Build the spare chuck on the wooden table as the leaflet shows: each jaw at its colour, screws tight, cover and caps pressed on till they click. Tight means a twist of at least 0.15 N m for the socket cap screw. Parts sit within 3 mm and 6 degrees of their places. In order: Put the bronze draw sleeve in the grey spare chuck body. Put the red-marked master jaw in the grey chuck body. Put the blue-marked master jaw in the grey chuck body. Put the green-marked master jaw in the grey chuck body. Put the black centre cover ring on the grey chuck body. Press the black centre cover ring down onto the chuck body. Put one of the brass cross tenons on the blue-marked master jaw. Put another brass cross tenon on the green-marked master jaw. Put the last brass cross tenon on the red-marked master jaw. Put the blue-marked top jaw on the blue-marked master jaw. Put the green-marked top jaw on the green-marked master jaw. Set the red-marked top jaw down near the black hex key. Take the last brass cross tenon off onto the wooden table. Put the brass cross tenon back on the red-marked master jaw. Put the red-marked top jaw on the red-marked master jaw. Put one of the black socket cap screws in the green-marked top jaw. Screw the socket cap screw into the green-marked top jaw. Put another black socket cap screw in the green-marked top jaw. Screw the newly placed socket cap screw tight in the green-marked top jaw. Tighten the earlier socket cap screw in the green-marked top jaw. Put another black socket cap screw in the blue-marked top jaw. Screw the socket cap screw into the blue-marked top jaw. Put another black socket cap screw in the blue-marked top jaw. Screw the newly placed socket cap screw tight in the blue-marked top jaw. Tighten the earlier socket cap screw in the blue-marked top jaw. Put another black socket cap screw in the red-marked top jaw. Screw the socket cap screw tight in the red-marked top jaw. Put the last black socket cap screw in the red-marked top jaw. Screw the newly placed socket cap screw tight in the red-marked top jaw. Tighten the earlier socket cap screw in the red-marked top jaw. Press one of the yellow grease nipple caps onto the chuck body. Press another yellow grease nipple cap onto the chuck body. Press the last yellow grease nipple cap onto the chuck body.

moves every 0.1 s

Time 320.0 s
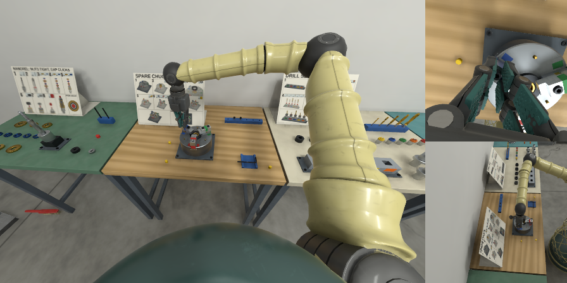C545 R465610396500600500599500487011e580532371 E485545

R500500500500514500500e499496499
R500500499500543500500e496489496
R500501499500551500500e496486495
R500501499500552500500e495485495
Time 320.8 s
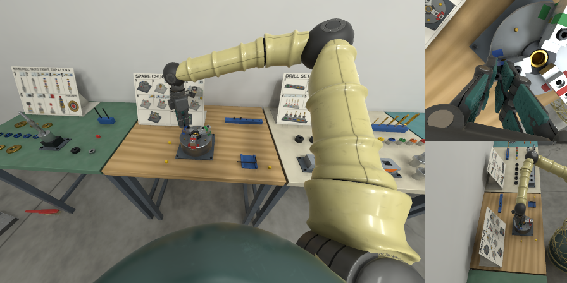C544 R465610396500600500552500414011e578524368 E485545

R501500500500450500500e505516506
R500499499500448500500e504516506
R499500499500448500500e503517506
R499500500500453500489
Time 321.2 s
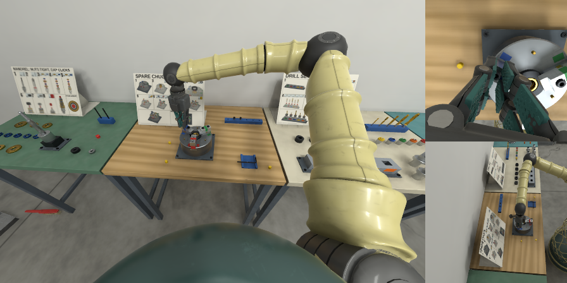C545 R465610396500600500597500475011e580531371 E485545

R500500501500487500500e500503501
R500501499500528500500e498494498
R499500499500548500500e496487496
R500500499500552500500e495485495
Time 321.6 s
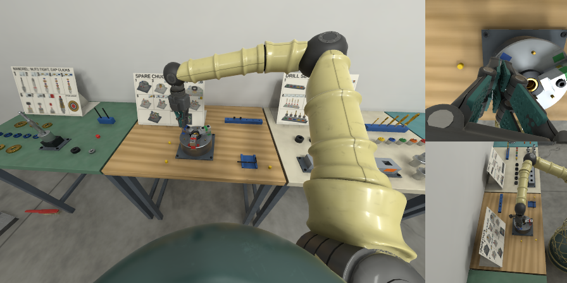C545 R465610396500600500590500456003e579529370 E485545

R500500500500553500500e495485495
R500500500500552500510e494484494
R499500500500525500505
R499501500500482499500e501506502
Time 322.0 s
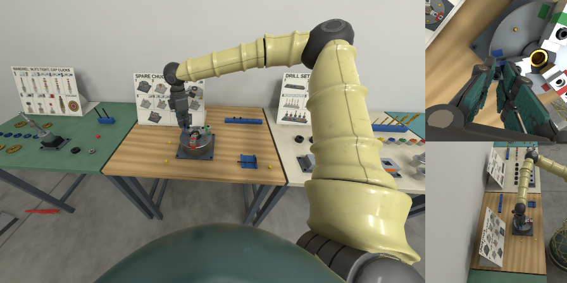C544 R465610396500600500546500411015e578524368 E485545

R500501500500456500500e504515506
R501500500500449500500e506516506
R500499499500447500500e504515505
R499499499500447500500e503515505
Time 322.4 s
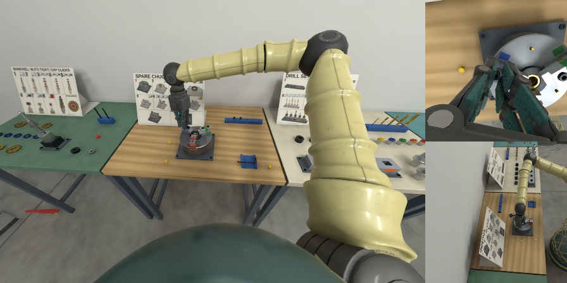C545 R465610396500600500593500464011e579530370 E485545

R499500500500465500489
R500500501500505500500e499499500
R500500500500538500500e497490497
R500500499501551500500e496486495
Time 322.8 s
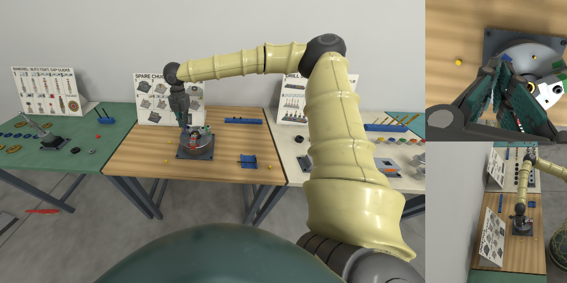C545 R465610396500600499594500466003e579531370 E485545

R500500499500553500500
R500500499500552500500e496484494
R499500500500548500500
R499500500500530500500e496491497
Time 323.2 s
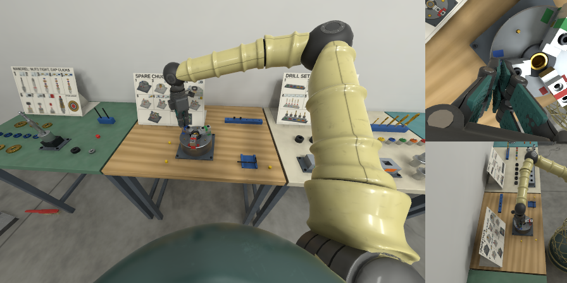C545 R465610396500600500544500410003e577523368 E485545

R500500500500511500500
hold
hold
R499500500500478500510e502508503
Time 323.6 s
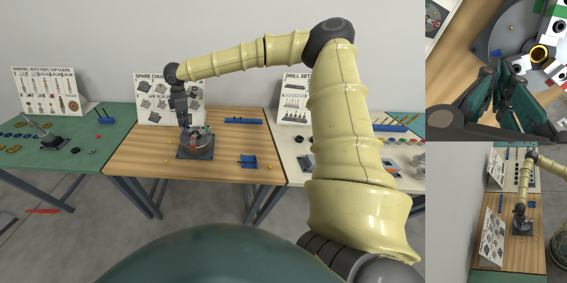C545 R465610396500600500535500406003e577523368 E485545

R499500500500456500505e504515506
R500500500500448500500e505516506
R500500499500447500500e505515505
R500500499500447500500e504516505
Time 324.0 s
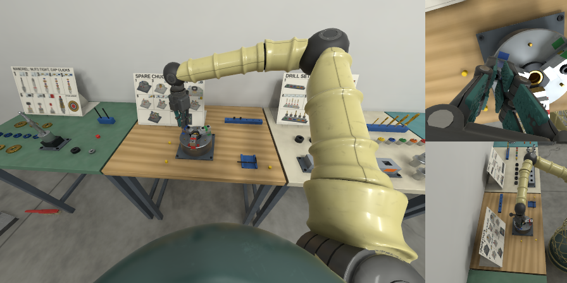C545 R465610396500600500583500444010e579529370 E485545

R499500500500449500489e503515505
R500500501500480500500
R500500500500522500500e498494498
R499500499500546500500e496488496
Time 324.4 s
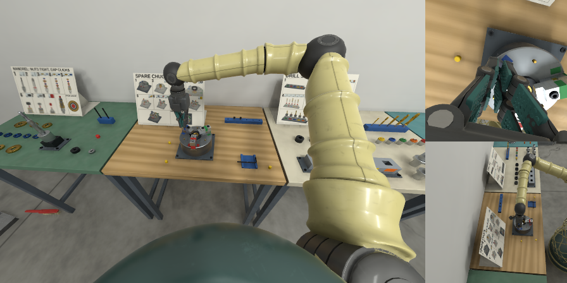C545 R465610396500600500599500486006e580531371 E485545

R500500499500552500500e496485495
R500500500500552500500e495485495
R500500500500551500500e495485495
R500500500500532500510
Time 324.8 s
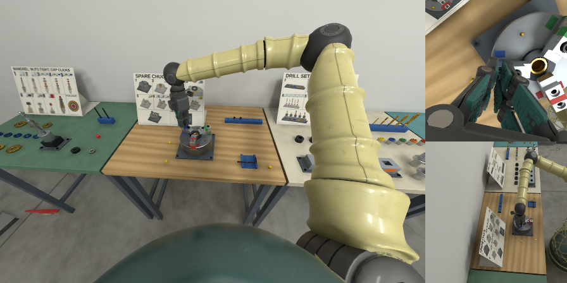C545 R465610396500600500552500415006e578525368 E485545

R500500500500491500504e500503501
R500500500500460499500e503513505
R500500500500449500500e504516506
R499500499500448500500e504515505
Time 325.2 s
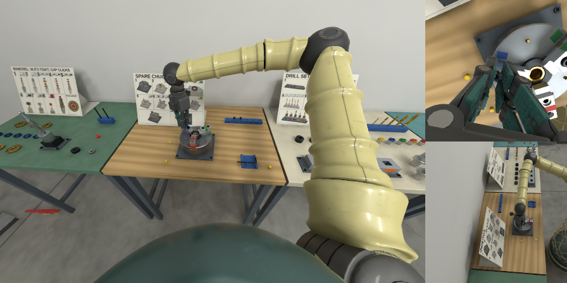C545 R465610396500600499582500443010e579529370 E485545

R499499499501448500500e504515505
R500500500500457500490
R500500500500496500500e500500500
R500501500500534500500e497492497
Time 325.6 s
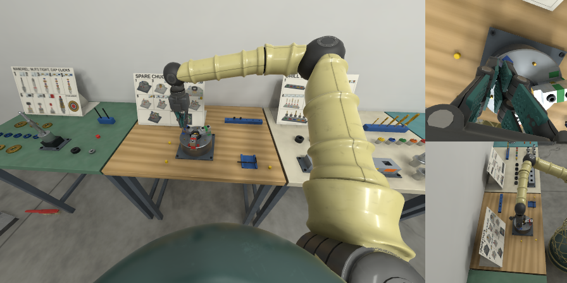C545 R465610396500600500600500493006e580532371 E485545

R500500500500550500500e496487496
R500500499500552500500e496486495
R500500499500552500500e495485495
R500500499500549500510
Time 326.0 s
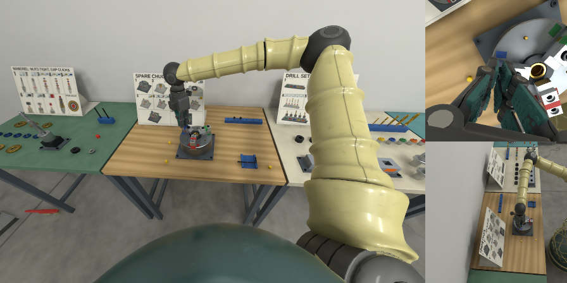C545 R465610396500600500570500428006e578526369 E485545

R499500500500517500504e498494498
R500500500500475500500e503510503
R501501501500453500500e505516506
R500500500500448500500e505516506
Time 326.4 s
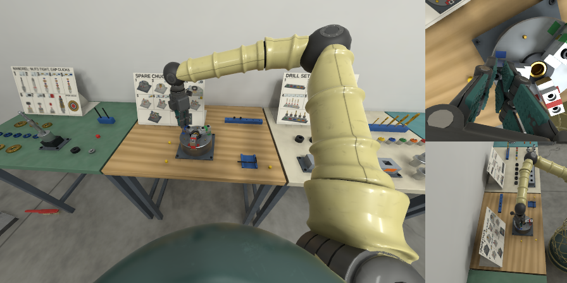C545 R465610396500600500567500426010e579527369 E485545

R499500499500447500500e504515505
R499500499500448500500e503515505
R500499500500472500490
R500500501500514500500e499496499
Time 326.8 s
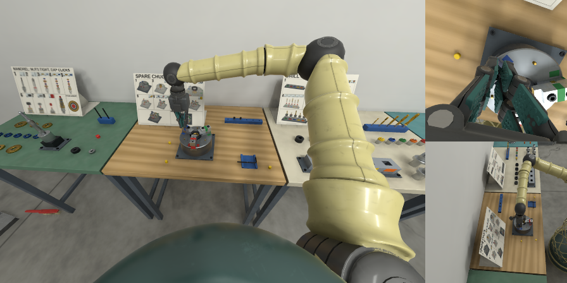C545 R465610396500600500600500492008e580533371 E485545

R499500500500542500500e496489496
R499500499500551500500e495486495
R500500499500552500500e495485495
R500500500500552500500e495484495
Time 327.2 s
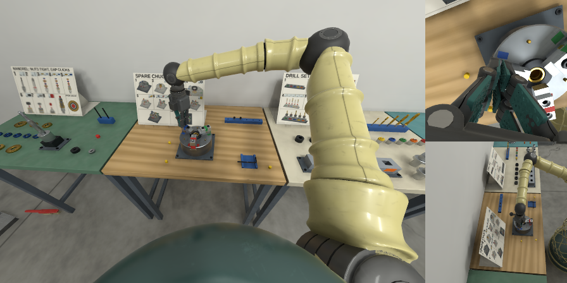C545 R465610396500600500571500430003e579527369 E485545

R500500500500539500510
R500500500500500500505e500500500
R500500500500464500500e504512504
R500500500500450500500e505515505
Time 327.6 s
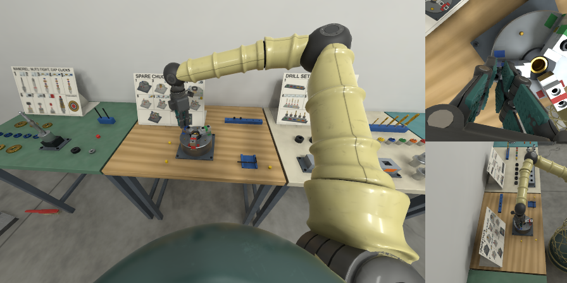C545 R465610396500600500566500425011e579527369 E485545

R499500499500448500500e504517506
R499499499501448499500e503517506
R500500500500453500489
R500500501500488500500
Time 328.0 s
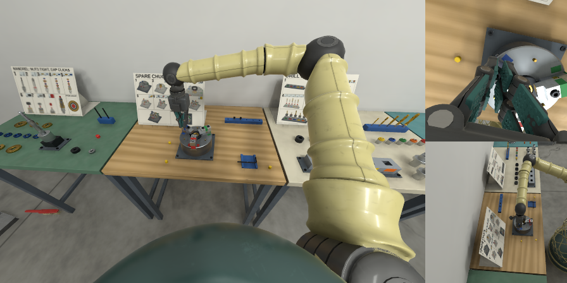C545 R465610396500600500599500484008e580533371 E485545

R500500500500528500500e497493498
R499500499500548500500
R500500500500552500500e496486495
R500500499500552500500e496486495
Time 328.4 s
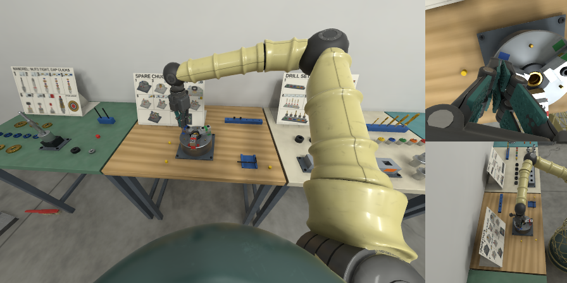C545 R465610396500600500579500439003e579528370 E485545

R500500499500552500510e495485495
R500500500500525500505
R500500500500482500500e502506502
R500500500500456500500e504515505
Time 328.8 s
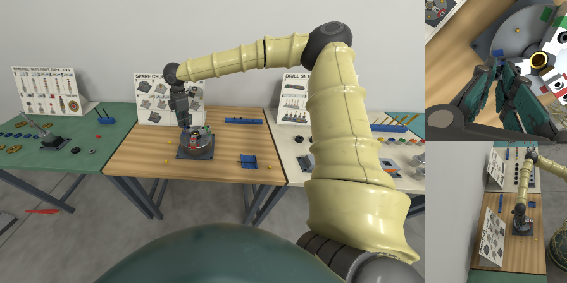C544 R465610396500600500557500418011e578526369 E485545

R500501500500448500500e505517506
R500500500500447500500e504515505
R499499500500448500500e503514505
R499500500500465500489
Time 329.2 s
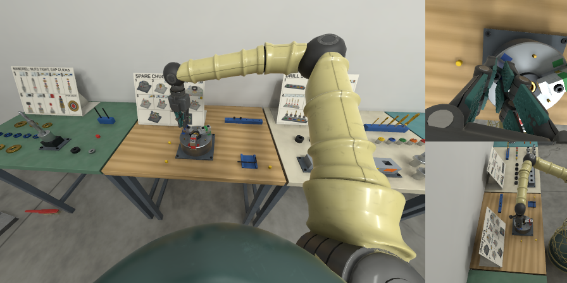C545 R465610396500600500598500483011e580532371 E485545

R500500500500504500500e500499500
R500500499500538500500e497491497
R499500499501551500500e496486495
R500500499500552500500e495485495
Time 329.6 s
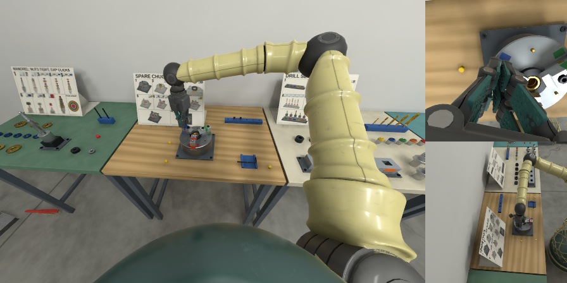C545 R465610396500600500590500457003e579530370 E485545

R500500499500552500500e495485495
R500500500500545500510
R500500500500508500505e499497499
R500500500500469500500e503511504
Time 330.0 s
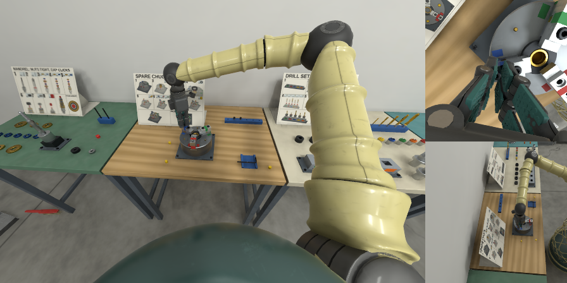C544 R465610396500600500549500413016e578525369 E485545

R500501500500451500500e504517506
R500500500500448500500e504515505
R499499500500448500500e503514505
R499500499500449500489e503514505
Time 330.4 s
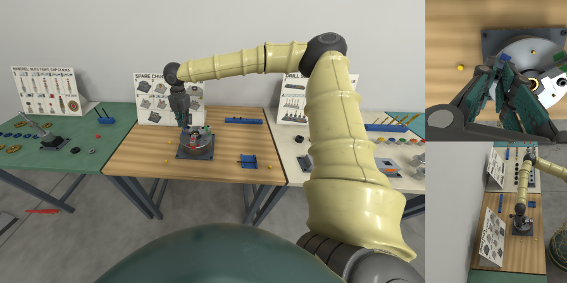C545 R465610396500600500596500471011e580532371 E485545

R500500500500480500500
R500500500500522500500e498495498
R500500499501546499500e496488496
R500500499500552500500
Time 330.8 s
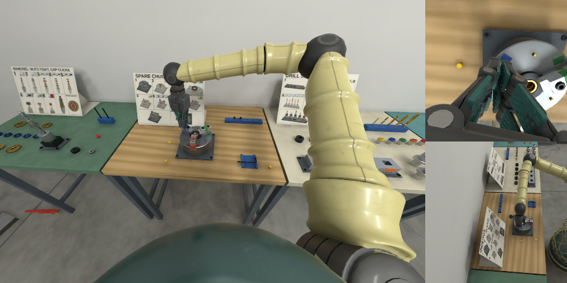C545 R465610396500600500591500459003e579531371 E485545

R500500500500552500500e496485495
R500500500500552500500e495486495
R500500500500542500500
R500500499500521500500e498494498
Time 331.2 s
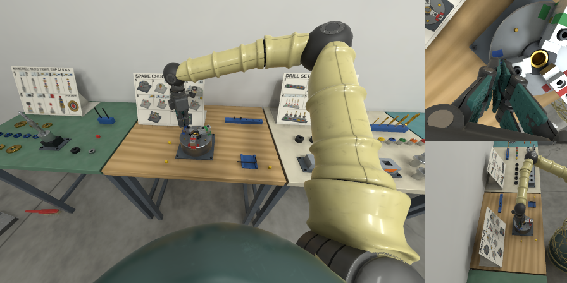C545 R465610396500600500540500408003e578524368 E485545

R500500499500506500500
R500500500500501500500
hold
R500500500500490500510
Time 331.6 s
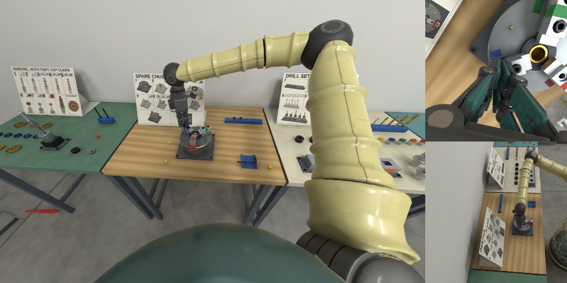C545 R465610396500600500535500406003e578524368 E485545

R500500500500469500505e503511504
R500500500500453500500
R499500500500448500500e504516506
R499500499500448500500e504517506
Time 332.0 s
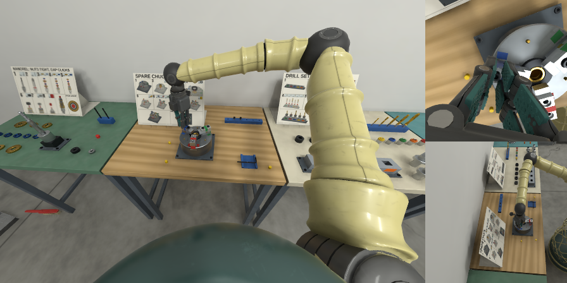C545 R465610396500600500582500443011e579529370 E485545

R500500499500448500500e503515505
R500500500500458500489
R500500500500496500500e500501500
R499500500500534500500e497493498
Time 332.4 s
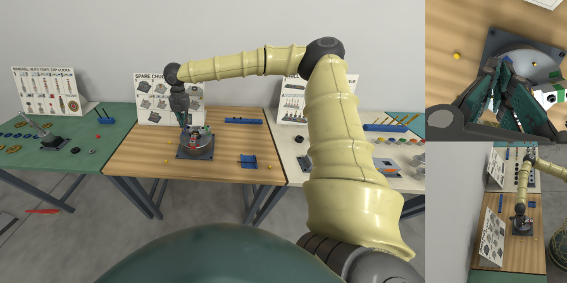C545 R465610396500600500599500487003e580533371 E485545

R499500500500550500500e496488496
R500500499500552500500e495485495
R500500499500552500500e495485495
R500500500500549500510e495485495
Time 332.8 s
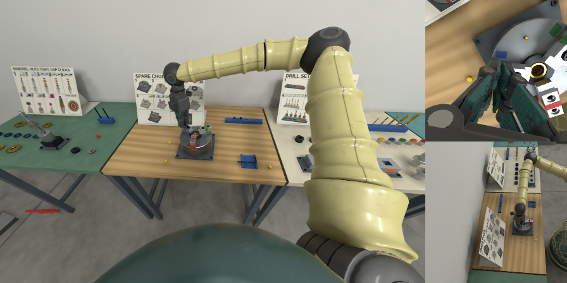C545 R465610396500600500562500422003e579527369 E485545

R500500500500517500505
R500500499500476499500e502508503
R500501500500453499500
R500501500500448500500e504517506
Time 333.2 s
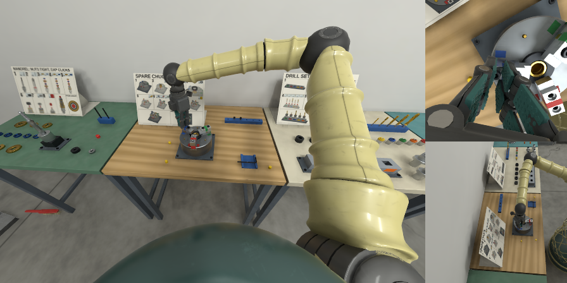C545 R465610396500600500574499433011e579528369 E485545

R499499500500447500500
R499500500500448500500e504515505
R500500500500471500489
R500501500500513500500
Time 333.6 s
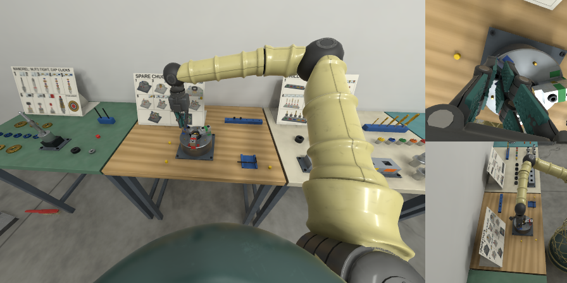C545 R465610396500600500600500492008e580534371 E485545

R500499500500542500500e497488496
R499500499500551500500e497488496
R500500499500553500500e496486495
R500500499500553500500e495486495
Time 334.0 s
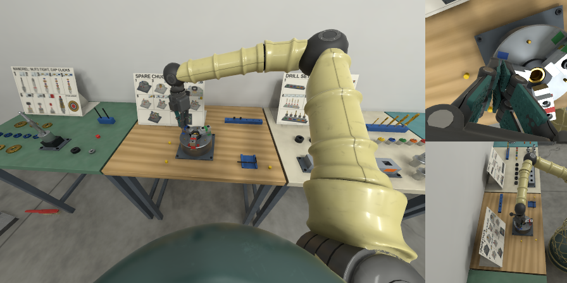C545 R465610396500600500571500430003e579528369 E485545

R500500499500539500510
R500500500500500500505e500499500
R500500500500464500500e503511504
R500501501500449500500e504516506
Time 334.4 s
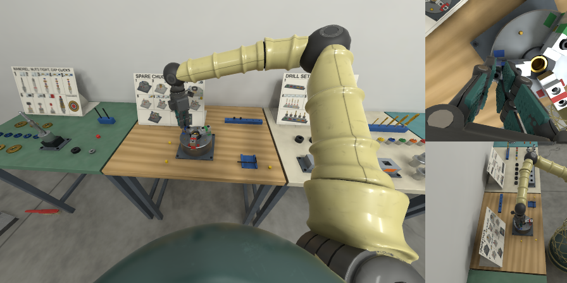C544 R465610396500600500558500419013e579528370 E485545

R500501500500447500500e504516505
R499500500500447500500e504515505
R499500499500453500489
R500500500500488500500e501503501
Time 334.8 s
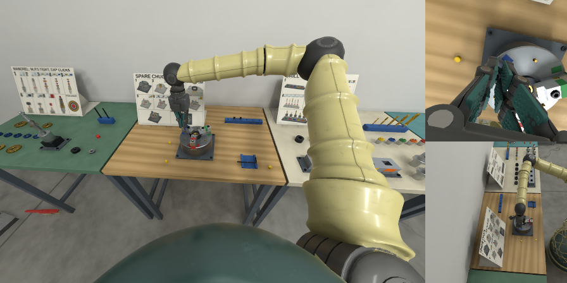C545 R465610396500600500600500492005e580533371 E485545

R500500500500528500500e498495498
R500500500501548500500e497488496
R500500500501552500500e496486496
R500500500500552500500
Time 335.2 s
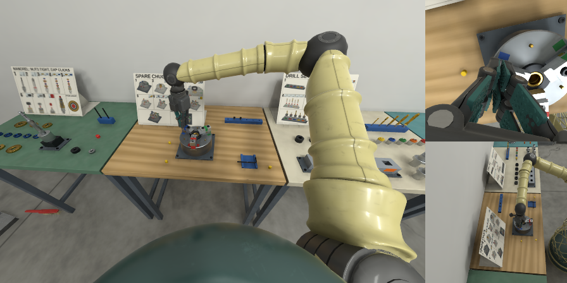C545 R465610396500600500579500438003e579530370 E485545

R500500500500552500510e495484494
R500500499500524500505
R499500499500482500500e502506502
R500501500500456500500e504514505
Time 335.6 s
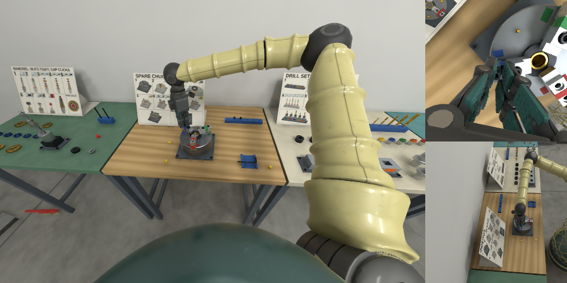C545 R465610396500600500550500414011e579526369 E485545

R500500500500448500500e504516506
R500500500500447500500e504515505
R499500500500448500500e503515505
R500500500500465499489
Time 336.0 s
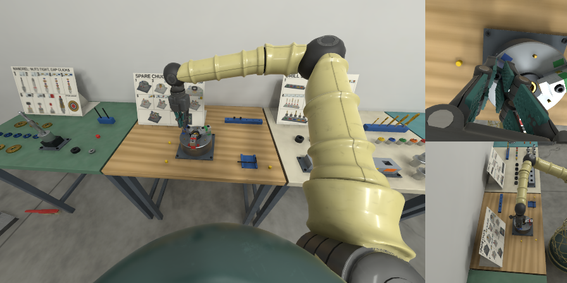C545 R465610396500600500598500482011e580533371 E485545

R500500500500504500500e499499500
R499500499500538500500e498491497
R499500499500551500500e496487496
R500500500500553500500e496485495
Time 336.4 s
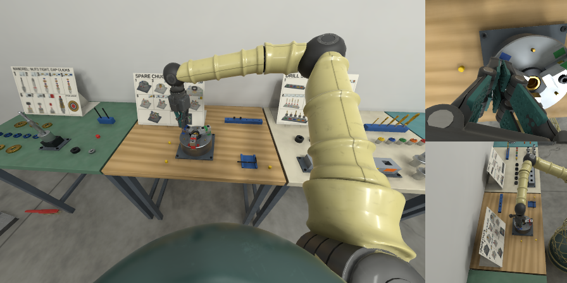C545 R465610396500600500586500449003e579531370 E485545

R500500500500552500500e496483494
R500500500500545500510e496487495
R500500500500508500505
R500500500500469500500e503510504
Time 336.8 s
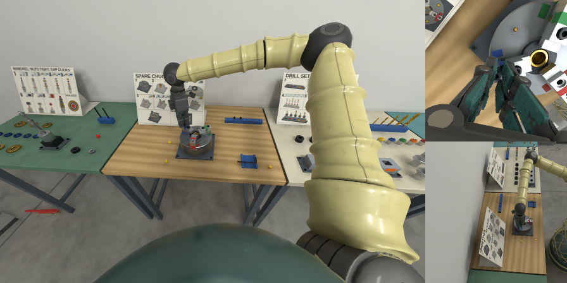C544 R465610396500600500549500413016e578526369 E485545

R500500500500451500500e504516506
R500501500500448500500e504517506
R499500500501448500500
R499500500500449500489e503513504
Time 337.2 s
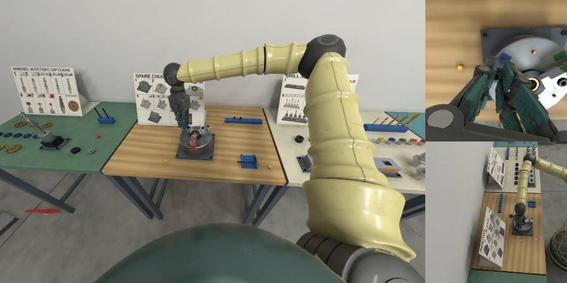C545 R465610396500600500596500471011e580532371 E485545

R500500500500479499500
R500500500500522500500e499496499
R500500499500546500500e498489497
R500500499500552500500e497485495
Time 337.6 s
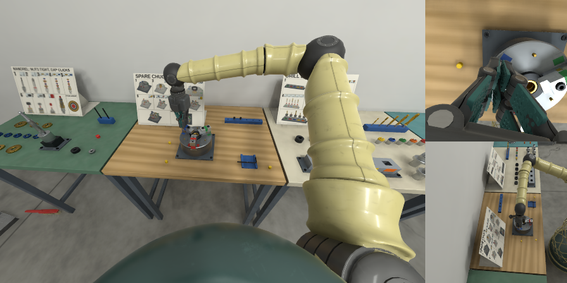C545 R465610396500600500591500459003e580532371 E485545

R500500499500553500500e496485495
R500500499500552500500e496486495
R500500500500532500510
R500500500500491500505e501503501
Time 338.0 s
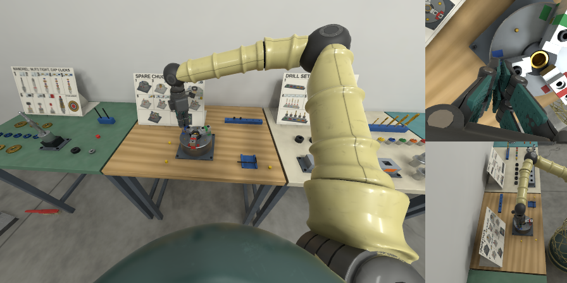C545 R465610396500600500545500411004e578526369 E485545

R500500500500459500500e503512504
R500501500500449500500e504515505
R499500500500448500500e504515505
R499500499500447500500e503515505
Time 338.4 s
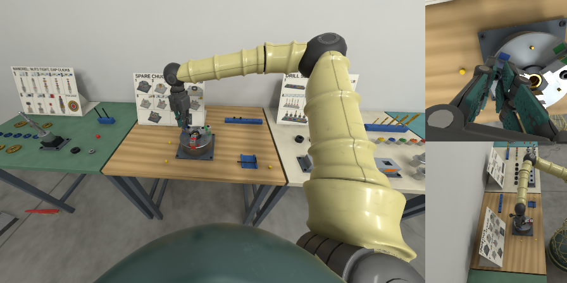C545 R465610396500600500587500451011e580532371 E485545

R500500500501458500489
R500500500500496500500e500500500
R499500500500533500500e497493498
R499500499500550500500e496487496
